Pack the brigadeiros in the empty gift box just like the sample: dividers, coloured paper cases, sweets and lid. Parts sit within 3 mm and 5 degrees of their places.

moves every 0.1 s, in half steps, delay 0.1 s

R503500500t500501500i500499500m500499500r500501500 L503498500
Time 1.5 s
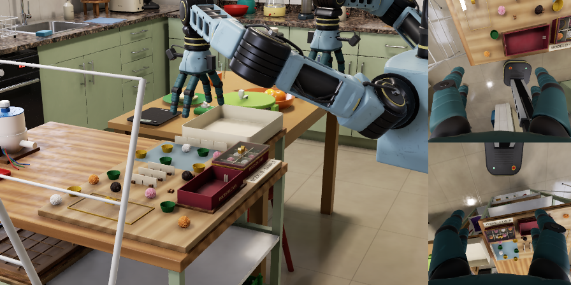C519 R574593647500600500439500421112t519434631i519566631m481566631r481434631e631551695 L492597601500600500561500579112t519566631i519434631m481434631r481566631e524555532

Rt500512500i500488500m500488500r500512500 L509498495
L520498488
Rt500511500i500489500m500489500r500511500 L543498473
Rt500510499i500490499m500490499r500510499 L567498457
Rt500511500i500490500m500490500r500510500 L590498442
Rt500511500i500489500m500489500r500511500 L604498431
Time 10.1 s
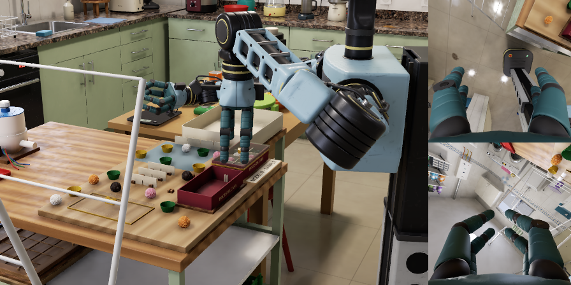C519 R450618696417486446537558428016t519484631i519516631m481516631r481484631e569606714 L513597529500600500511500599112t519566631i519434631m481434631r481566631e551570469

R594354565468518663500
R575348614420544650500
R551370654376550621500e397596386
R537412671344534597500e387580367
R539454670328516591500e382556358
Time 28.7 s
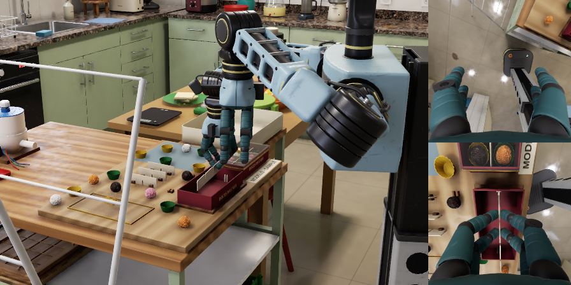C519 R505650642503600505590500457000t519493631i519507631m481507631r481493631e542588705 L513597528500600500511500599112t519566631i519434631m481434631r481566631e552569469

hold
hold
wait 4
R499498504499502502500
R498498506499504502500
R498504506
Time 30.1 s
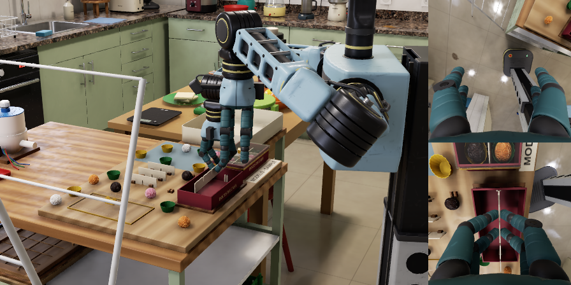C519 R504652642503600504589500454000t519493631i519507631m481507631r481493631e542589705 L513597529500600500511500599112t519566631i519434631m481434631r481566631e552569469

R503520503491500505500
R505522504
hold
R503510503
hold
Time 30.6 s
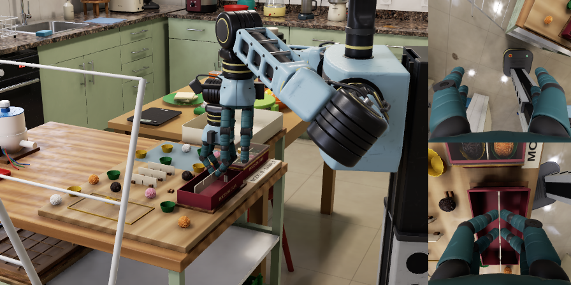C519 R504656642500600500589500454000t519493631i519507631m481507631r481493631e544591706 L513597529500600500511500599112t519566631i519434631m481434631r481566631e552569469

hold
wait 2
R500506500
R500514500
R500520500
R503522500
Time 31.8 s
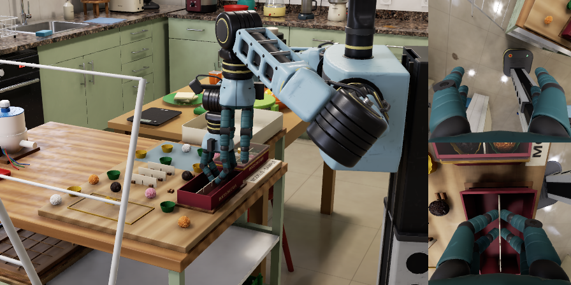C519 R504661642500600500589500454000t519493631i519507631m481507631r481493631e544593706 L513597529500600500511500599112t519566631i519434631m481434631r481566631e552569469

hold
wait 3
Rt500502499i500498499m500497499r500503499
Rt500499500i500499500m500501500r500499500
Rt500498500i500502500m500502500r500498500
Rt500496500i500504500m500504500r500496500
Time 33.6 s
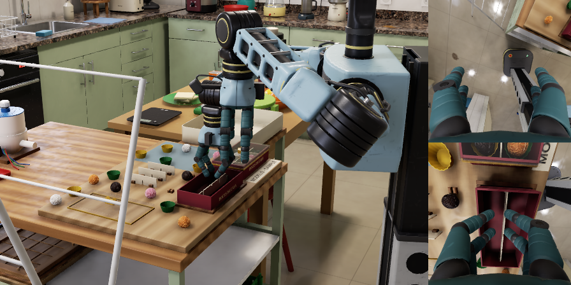C519 R500656644500600500594500467015t519484631i519515631m481516631r481485631e544591706 L513597529500600500511500599112t519566631i519434631m481434631r481566631e552569469

R363468555500368500500
R355478559500358500500e452486458
R354488561500356503500e442488447
R357496560500358503500
R373506553499376504500
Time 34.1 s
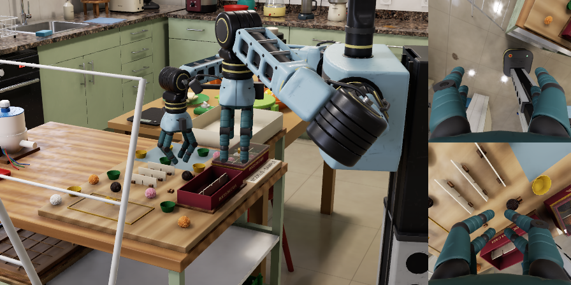C519 R473650654502600500585499553015t519484631i519515631m481516631r481485631e536588699 L512597529500600500511500599112t519566631i519434631m481434631r481566631e552569469

R404516540499404504500
R439520527502438504500
R470516514502466504500
hold
hold
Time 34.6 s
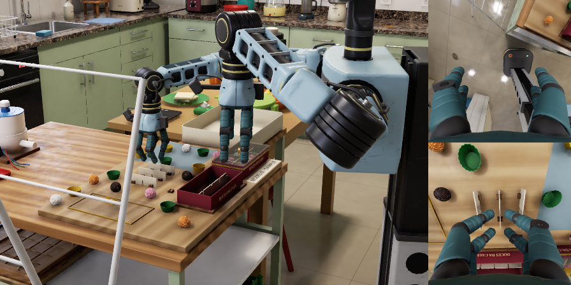C519 R457653661501600500546500589015t519484631i519515631m481516631r481485631e528589690 L512597529500600500511500599112t519566631i519434631m481434631r481566631e552570469

R502502501
hold
hold
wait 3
R502508501i500501500r500499500
R502518501
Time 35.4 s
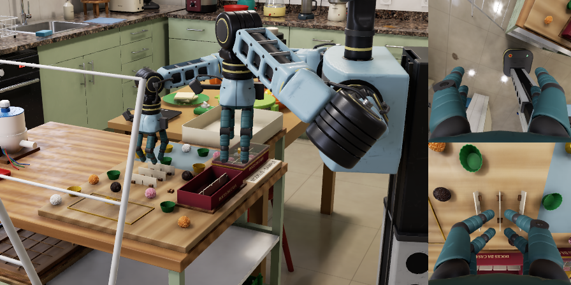C519 R457653661500600500545500589015t519484631i519515631m481516631r481485631e528589689 L513597529500600500511500599112t519566631i519434631m481434631r481566631e552570469

R500536503
R500548503
R500548503
R500540503
R500524503
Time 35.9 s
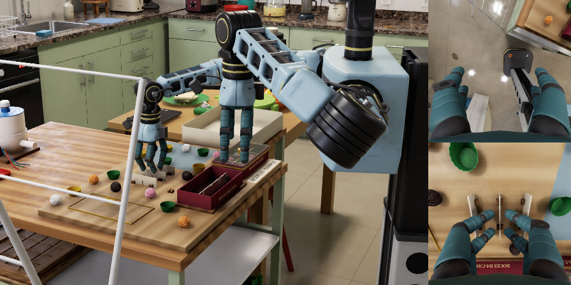C519 R456661661500600500545500589016t519484631i519516631m481516631r481484631e527592688 L513597529500600500511500599112t519566631i519434631m481434631r481566631e552570469

hold
R503504500
hold
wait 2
Rt500504500i500495500m500495500r500505500
hold
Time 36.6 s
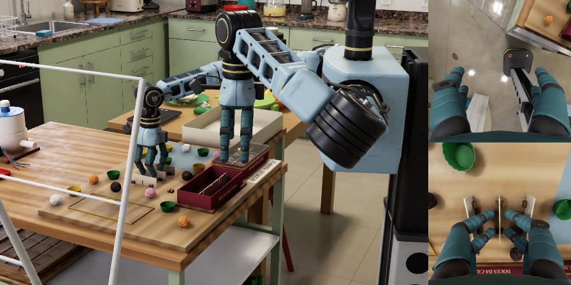C519 R456663661500600500545500589016t519484631i519516631m481516631r481484631e527594688 L513597529500600500511500599112t519566631i519434631m481434631r481566631e552570469

Rt500504500i500495500m500495500r500505500
Rt500504500i500495500m500495500r500505500
Rt500504500i500495500m500495500r500505500
Rt500504500i500495500m500495500r500505500
Rt500505500i500495500m500495500r500505500
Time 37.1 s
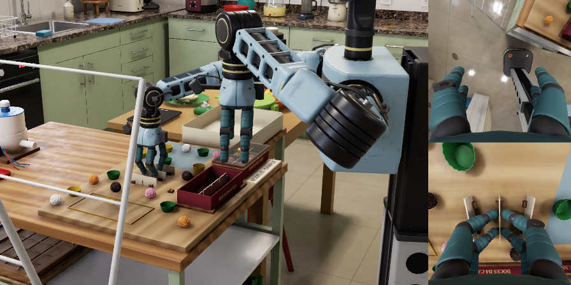C519 R456663661500600500545500589003t519490631i519510631m481509631r481491631e527594688 L513597529500600500511500599112t519566631i519434631m481434631r481566631e552570469

Rt500505500i500496500m500499500r500501500
Rt500502498i500495497m500494497r500506497
Rt500503498i500493496m500492496r500508496
hold
Rm500493497r500507497
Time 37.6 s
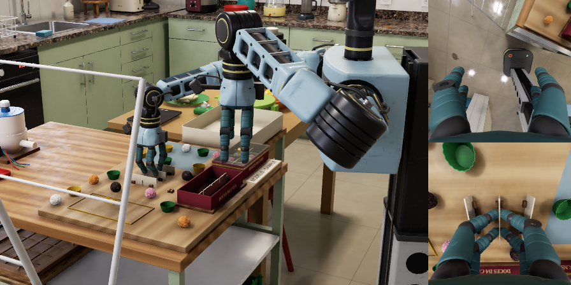C519 R456663661500600500545500589000t519492631i519507631m481507631r481493631e527594688 L513597529500600500511500599112t519566631i519434631m481434631r481566631e552570469

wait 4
R502490501
R502474501
R517452496
R540432486500498503500
R576428474502498504500
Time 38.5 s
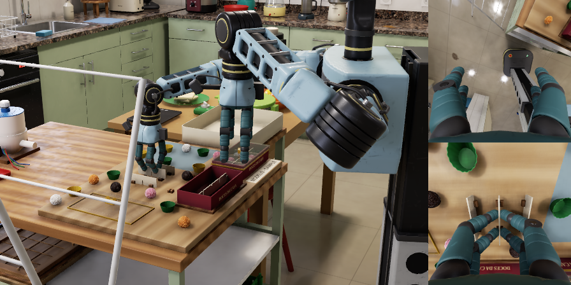C519 R456660661500600500545500589000t519492631i519507631m481507631r481493631e527593689 L512597529500600500511500599112t519566631i519434631m481434631r481566631e552570469

R617438459503500505500
R647454448505500507500
R666468440504500508500
R670480439504500508500
R668488439503500505500e551490542
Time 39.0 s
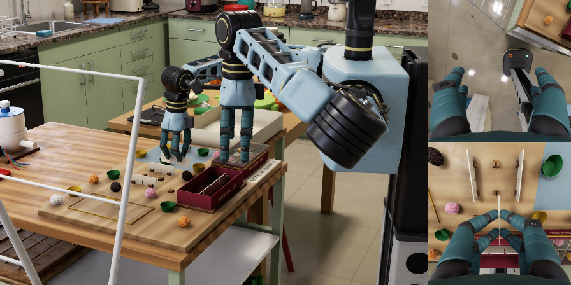C519 R477649653494600503544500590000t519492631i519507631m481507631r481493631e538587702 L513597529500600500511500599112t519566631i519434631m481434631r481566631e552570469

R646498447502500504500
R611510460502500501500
R573514475502500501500
R540512486
hold
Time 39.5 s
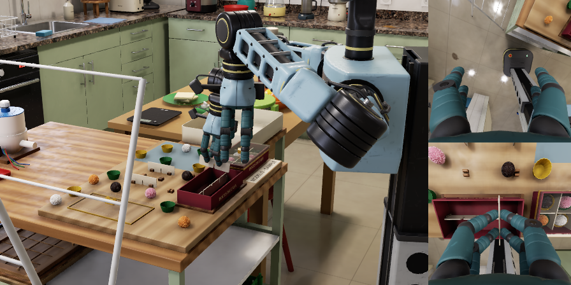C519 R503649644490599505544500590000t519492631i519507631m481507631r481493631e546587707 L513597529500600500511500599112t519566631i519434631m481434631r481566631e552569469

hold
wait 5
Ri500495498
hold
hold
R500500503500502500500
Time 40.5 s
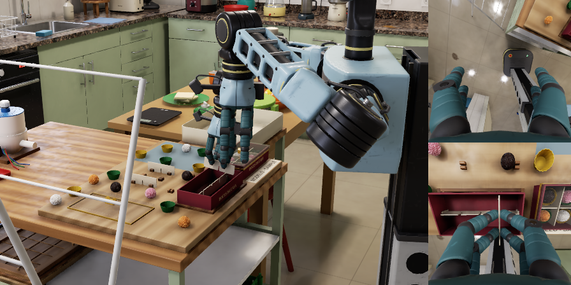C519 R505650643490599505544500590000t519492631i519507631m481507631r481493631e546587707 L513597529500600500511500599112t519566631i519434631m481434631r481566631e552569469

R498504506
R498512506
R500518503
R504516501
R508512499498500499500
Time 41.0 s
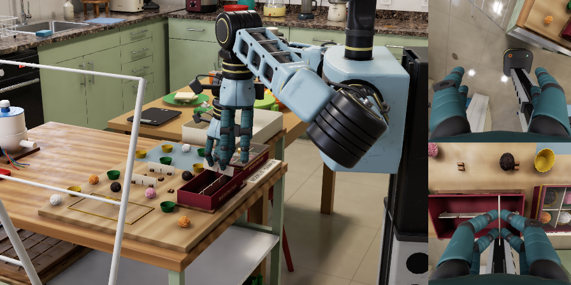C519 R504652643491599505545499589000t519492631i519507631m481507631r481493631e546588707 L513597529500600500511500599112t519566631i519434631m481434631r481566631e552569469

R506510499495500491500
R502512501491500482500
R497516503491500482500
R496520502493500486500
R499522502
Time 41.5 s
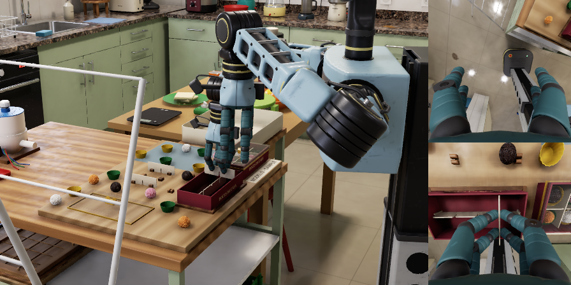C519 R505654643498600502545499589000t519492631i519507631m481507631r481493631e545589707 L513597529500600500511500599112t519566631i519434631m481434631r481566631e552569469

R500524500
R502524501
R502524501
R502524501
R502522501
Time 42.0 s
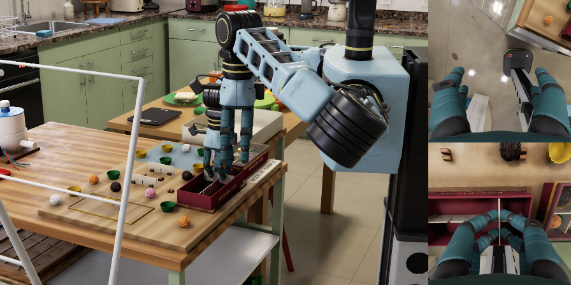C519 R504659644501600500545499589000t519492631i519507631m481507631r481493631e545591707 L513597529500600500511500599112t519566631i519434631m481434631r481566631e552569469

R502518501
R503514500
hold
hold
R502500501
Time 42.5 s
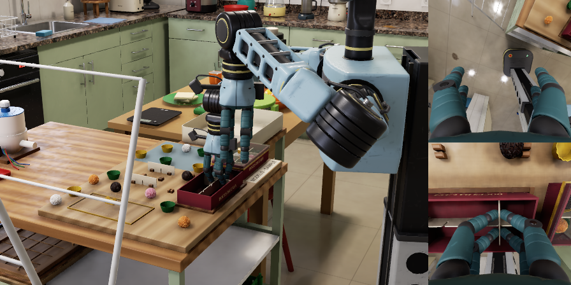C519 R504663644501600500545499589000t519492631i519507631m481507631r481493631e545592706 L513597529500600500511500599112t519566631i519434631m481434631r481566631e552569469

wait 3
Rt500502499i500496499m500495498r500505498
Rt500501499i500499499m500498499r500502499
Rt500499500i500501500m500501500r500499500
Rt500497500i500503500m500503500r500497500
Rt500495500i500505500m500505500r500495500
Rt500492500i500507500m500509500r500492500
Rt500495501m500506500r500494500
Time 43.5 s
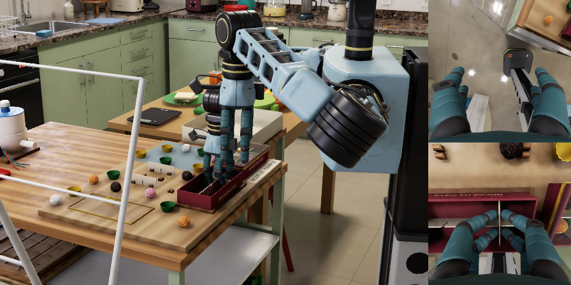C519 R504663644500600500545499589006t519489631i519511631m481510631r481489631e545592706 L513597529500600500511500599112t519566631i519434631m481434631r481566631e552569469

hold
R503496500
R503484500
R497466503
R479444516
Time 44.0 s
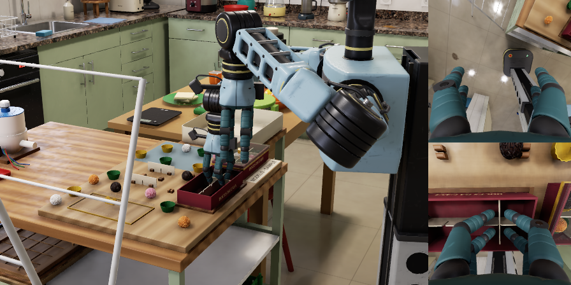C519 R504661644500600500545499589014t519485632i519515631m481515631r481484631e545592707 L513597529500600500511500599112t519566631i519434631m481434631r481566631e552569469

R455430533
R419436557e496470499
R387452577e485478490
R367470592e476486482
R359486599e463494472
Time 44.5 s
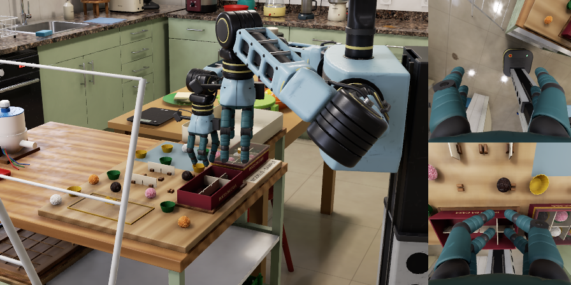C519 R491650653501600500545499589014t519485632i519515631m481515631r481484631e545588707 L513597529500600500511500599112t519566631i519434631m481434631r481566631e552569469

R360500597e455500463
R369510592
R397518571502498504500
R431524549
R464520528
